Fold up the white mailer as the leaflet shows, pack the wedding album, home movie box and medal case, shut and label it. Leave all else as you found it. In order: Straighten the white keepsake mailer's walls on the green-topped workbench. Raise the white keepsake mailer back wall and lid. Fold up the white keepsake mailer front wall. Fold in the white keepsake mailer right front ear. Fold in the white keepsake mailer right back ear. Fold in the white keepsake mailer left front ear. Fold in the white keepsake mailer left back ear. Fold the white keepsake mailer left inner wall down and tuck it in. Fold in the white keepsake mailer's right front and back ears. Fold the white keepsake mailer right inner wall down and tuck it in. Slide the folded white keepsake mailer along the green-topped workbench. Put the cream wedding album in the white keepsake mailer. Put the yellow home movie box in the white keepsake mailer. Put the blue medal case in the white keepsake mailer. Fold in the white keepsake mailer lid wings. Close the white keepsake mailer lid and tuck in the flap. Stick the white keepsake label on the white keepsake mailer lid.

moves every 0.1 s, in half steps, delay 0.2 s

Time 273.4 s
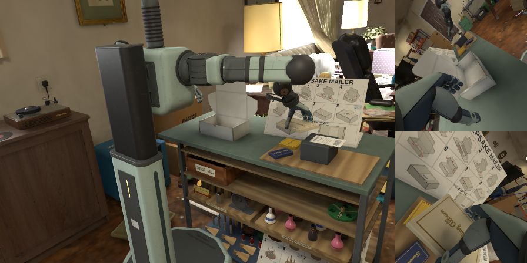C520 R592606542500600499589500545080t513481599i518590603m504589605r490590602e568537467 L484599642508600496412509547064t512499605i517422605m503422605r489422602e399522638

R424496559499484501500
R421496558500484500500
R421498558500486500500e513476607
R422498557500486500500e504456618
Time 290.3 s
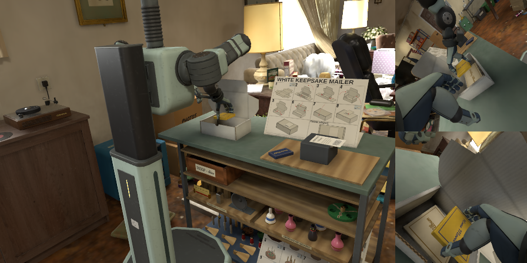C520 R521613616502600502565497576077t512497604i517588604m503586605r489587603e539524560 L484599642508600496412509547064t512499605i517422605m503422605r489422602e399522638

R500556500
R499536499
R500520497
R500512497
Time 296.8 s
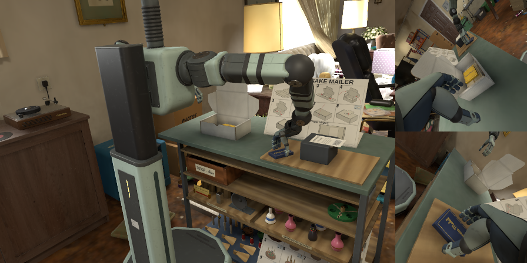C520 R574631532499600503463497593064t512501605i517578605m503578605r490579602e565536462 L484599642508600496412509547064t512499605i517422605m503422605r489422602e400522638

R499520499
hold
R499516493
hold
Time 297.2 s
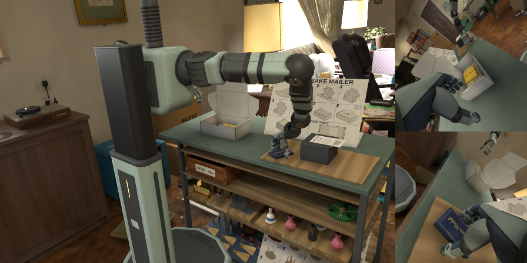C520 R574633533500600502463498593067t513498604i517578605m503578605r490579602e567537464 L483598642508600496412509547064t512499605i517422605m503422605r489422602e400522638

Rt499504500
R499514490t498505501
R499506490 L501498499
R500498492t498505501m500499501
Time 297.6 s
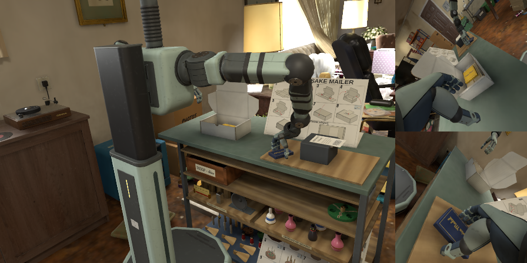C520 R574633533500600502463498593067t514498604i517578605m503579605r490579602e567536465 L483599642508600496412509547064t512499605i517422605m503422605r489422602e400522639

R500498494
R497498497m500499500
hold
hold
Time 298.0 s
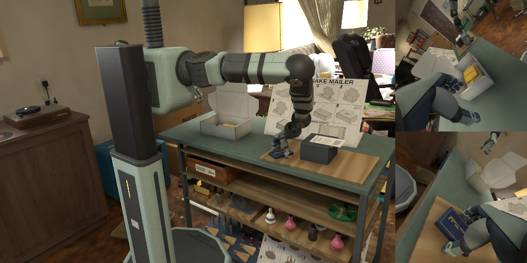C520 R574633533499600502463498593064t513502605i517578605m503578606r490579602e567537464 L484599642508600496412509547064t512499605i517422605m503422605r489422602e400522638

Rt500501500i500497501m500499500r500498500
Rt501503500i500493501m500495500r500495500
Ri500494500r500495500
Rm500495500r500495500
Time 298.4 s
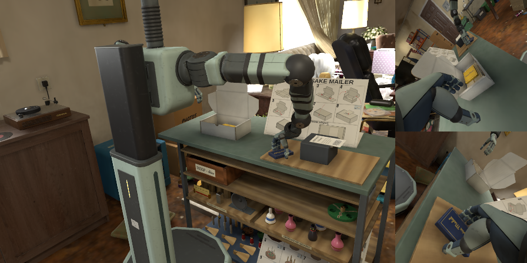C520 R574633532499600502463498593063t512502605i517578605m503578605r490578602e566537463 L484598642508600496412509547064t512499605i517422605m503422605r489422602e400522638

Rt501504500i500497500m500495500r500495500
Ri500495500m500495500r500495500
Rt501504500m500495500r500495500
Rt500504500i500495500m500495500r500495500
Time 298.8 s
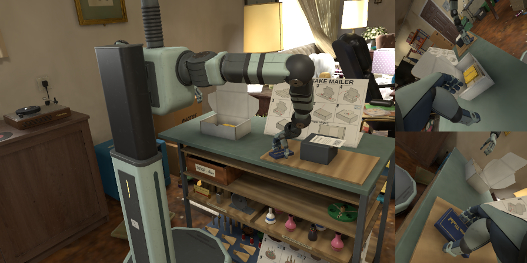C520 R574633532499600502463498593056t512503605i517571605m503571605r490572602e566537463 L484598642508600496412509547064t512499605i517422605m503422605r489422602e400522638

Rt500505500i500495500m500495500r500495500
Rt501500500i500498500m500499500r500495500
Rt501511500i500495499m500498499r500499500
Rt501523498i500490498m500495498r500498500
Rt502533495i500486497m500492498r500497499
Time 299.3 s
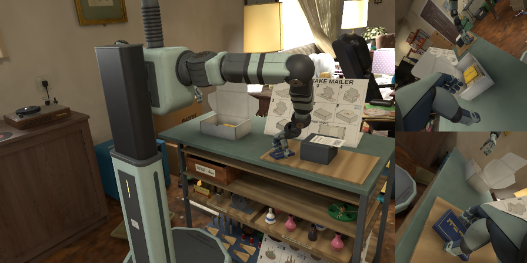C520 R574633532499600502463497593049t513504604i517566606m503566606r490565602e566537463 L484598642508600496412509547064t512499605i517422605m503422605r489422602e400522638

Rt502531495r500496499
Rt502532494i500484497m500491498
hold
R499498499
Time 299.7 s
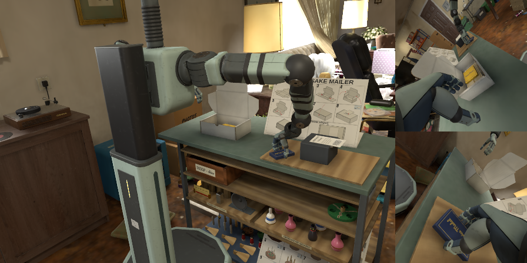C520 R574633532499600502463498593046t513506605i518565605m503565605r490565602e566537463 L484598642508600496412509547064t512499605i517422605m503422605r489422602e400522638

R499492499t501531494
R499484499
R500480500
R499480501
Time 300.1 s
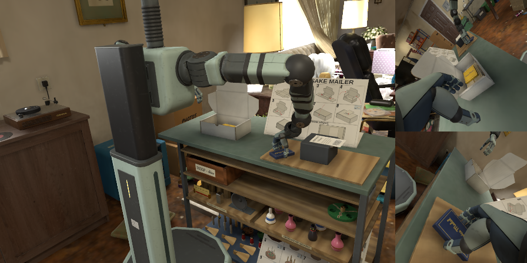C520 R574632532499600502463497593046t513506605i518565605m503565605r490565602e566536463 L484599642508600496412509547064t512499605i517422605m503422605r489422602e400522638

R497488500
hold
R499498499
hold
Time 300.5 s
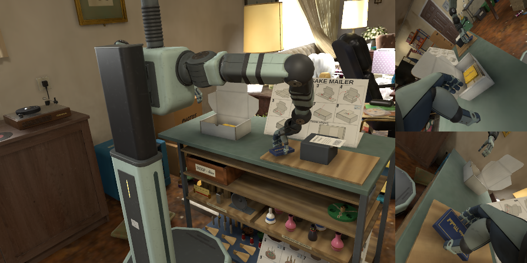C520 R574629532499600503463497593046t513506605i518565605m503565605r490565602e565536461 L484598642508600496412509547064t512499605i517422605m503422605r489422602e400522638

Rt500523497i499487498m500493499r500497500
Rt500508500i500496500m500498500r500499500
Rt500499500i501500500m500501500r500501500
Ri501500500
Ri500501500r500501500
Rt500500499m500501500r500501500
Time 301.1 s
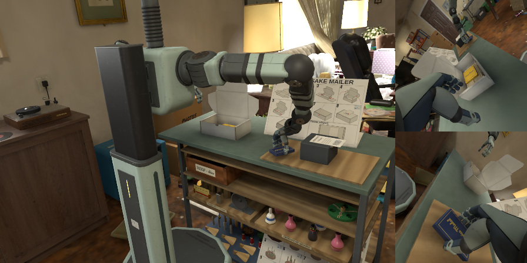C520 R574629532499600502463497593049t513505605i518566606m503566605r490566602e565536461 L484598642508600496412509547064t512499605i517422605m503422605r489422602e400522638

Rt500498500i500503500m500503500r500503500
Rt500495500i500509500m500508500r500508500
Rt499493500i500511500m500510500r500511500
Rt499497500
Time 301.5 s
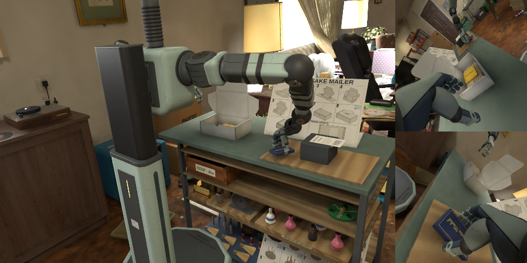C520 R574629532499600503463497593052t513503604i518568606m503568605r490567602e565536461 L484598642508600496412509547064t512499605i517422605m503422605r489422602e400522638

Rt500501500i500503500
hold
Rt500502500
hold
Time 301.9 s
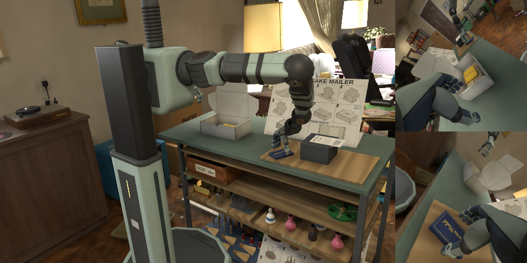C520 R574629532499600502463497593067t513498604i518578606m503577605r490578602e565536461 L484598642508600496412509547064t512499605i517422605m503422605r489422602e400522638

R499494499
R499470499
R499446501
R497456500
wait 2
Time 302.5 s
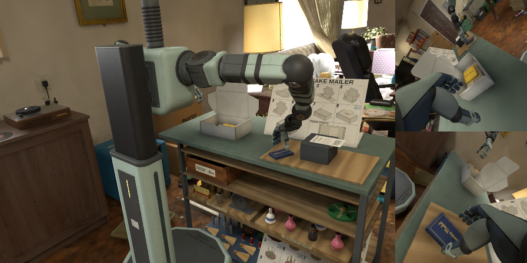C520 R574623532499600503463497593065t513500604i518578606m503578605r490578602e563536458 L484599642508600496412509547064t512499605i517422605m503422605r489422602e400522638

R500500500
R499504499
R496526496
R493546495
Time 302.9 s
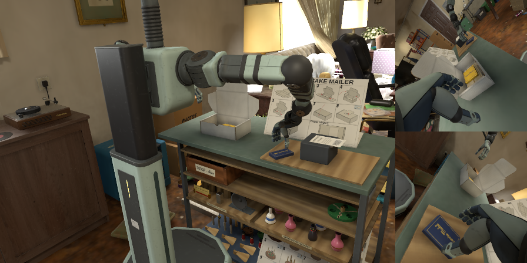C520 R574621532499600502463497593065t513500604i518578606m503578605r490578602e563536457 L484599642508600496412509547064t512499605i517422605m503422605r489422602e400522638

R494544497
R499530499
R499522499
R497520497
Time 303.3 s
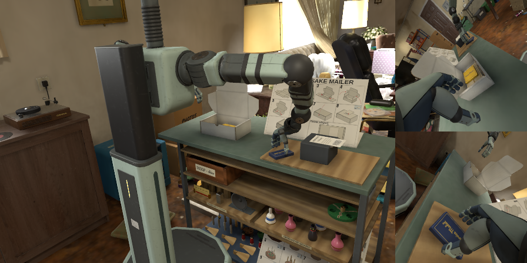C520 R574629532499600502463498593065t513500604i518578606m503578605r490578602e565536460 L484598642508600496412509547064t512499605i517422605m503422605r489422602e400522638

R497518497
R499518499
R500516497
Rt499503501
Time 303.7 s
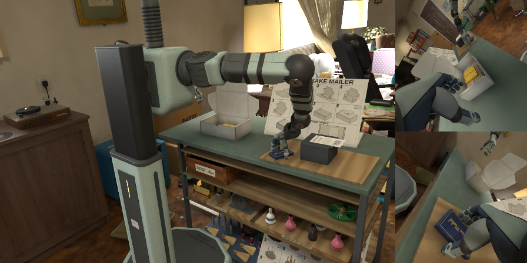C520 R573633532499600503463497593065t513500604i518578606m503578605r490578602e566536463 L484598642508600496412509547064t512499605i517422605m503422605r489422602e400522638

Rt499504501
Rt498505501
Rt498506501m500502501
R500506492t498505501i500501500m500501501
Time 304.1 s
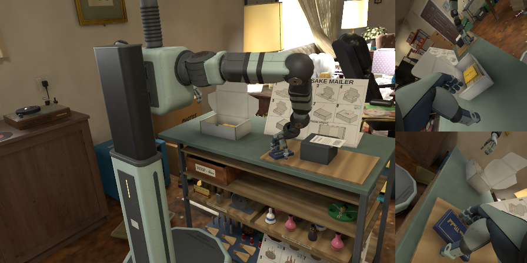C520 R573633533500600502463498593068t514497604i518578606m503577605r490578602e567536464 L483599642508600496412509547064t512499605i517422605m503422605r489422602e400522639

R499500493t499508501i500498500m500499500
R499498496t499512501i499495501m500497500
Rt500519500i499491500m500494499
Rt500519500i500492500m500496500
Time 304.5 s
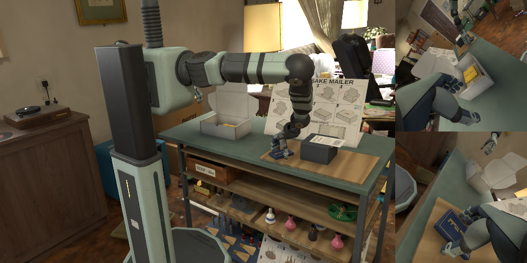C520 R574633532499600502463498593065t513500605i518577606m503577605r490578602e567536464 L484599642508600496412509547064t512499605i517422605m503422605r489422602e400522639

Rt499497499i500505499m500503500
Rt499494499i500503499m500499500r500498500
Ri500502499m500495500r500495500
Ri500501500m500495500r500495500
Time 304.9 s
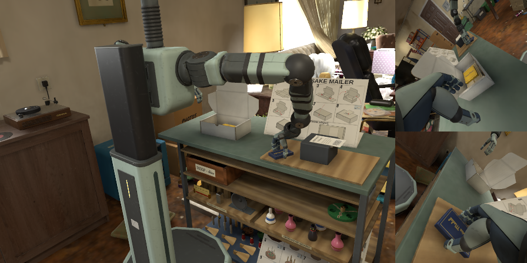C520 R574633532499600502463498593055t513507605i517574606m503575605r490578602e566536463 L484598642508600496412509547064t512499605i517422605m503422605r489422602e400522638

R499500496m500495500r500495500
Rt500498500m500495500r500495500
Rt500501500m501500500r500495500
Rt501511500i500494500m500498500r500496500
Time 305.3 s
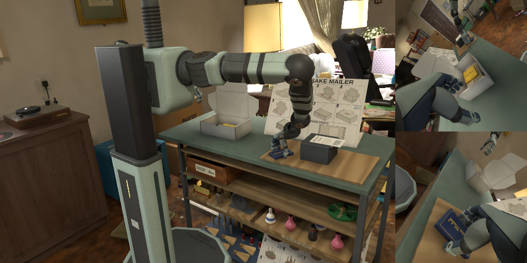C520 R573633532499600502463498593056t512504604i517576605m503569605r490572602e566536463 L484598642508600496412509547064t512499605i517422605m503422605r489422602e400522638

Rt501523498i500487500m500495499
Rt502531495i500483499m500492498r500498500
Rt502528495i500488499m500492498r500495499
Rt502530494i500487498m500488498
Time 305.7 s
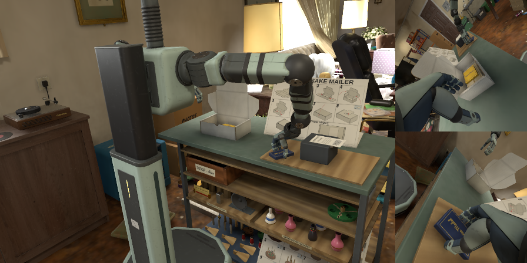C520 R574633532499600502463498593048t512508605i517568606m503568605r490568602e566536463 L484598642508600496412509547064t512499605i517422605m503422605r489422602e400522638

Ri500486498
Rt502531493m500488498r500495500
R497492500
R497486500
R499480501
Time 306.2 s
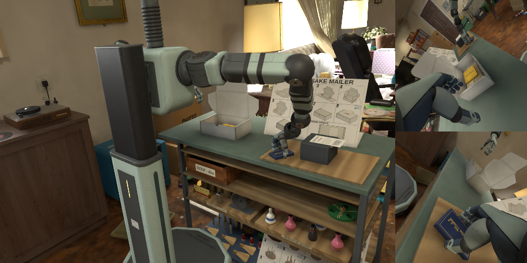C520 R574633532499600502463498593046t513508605i518567606m503567605r489567602e566536463 L484599642508600496412509547064t512499605i517422605m503422605r489422602e400522638

R499480501
R499486499
Rt499530493m501488497r501495499
hold
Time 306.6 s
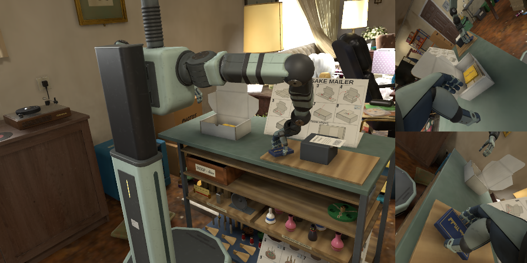C520 R574630532499600502463497593046t514509605i518568606m503567605r489567602e565536461 L484598642508600496412509547064t512499605i517422605m503422605r489422602e400522638

hold
Rt499516498i500493499m500494499r500497500
Rt501500500i499500500m499500500r499500500
Ri500501500m500501500r500501500
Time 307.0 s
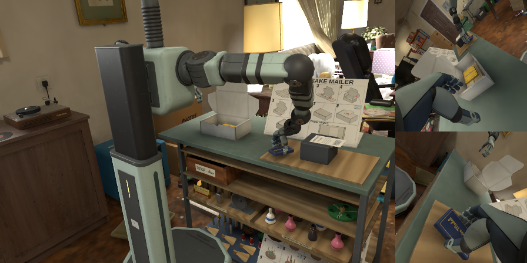C520 R574629532499600503463497593046t513509605i518568606m503567605r490567602e565536460 L484598642508600496412509547064t512499605i517422605m503422605r489422602e400522638

Rt501500500i500501500m500501500r500501500
Ri500501500m500501500r500501500
Rt499500500i500501500m500501500r500502500
Rt499496500i500505500m500505500r500505500
